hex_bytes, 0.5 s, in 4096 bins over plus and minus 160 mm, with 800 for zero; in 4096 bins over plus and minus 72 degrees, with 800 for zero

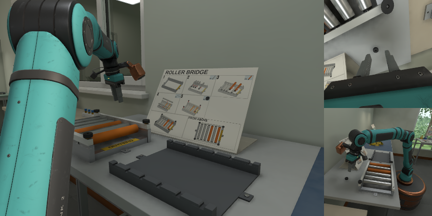R -209 120 989, 12 97 19, -62 -8 78, 38. Camera 248, 0 16 99, 100 1 0

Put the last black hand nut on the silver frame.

74F78E8E37847D05CBA89
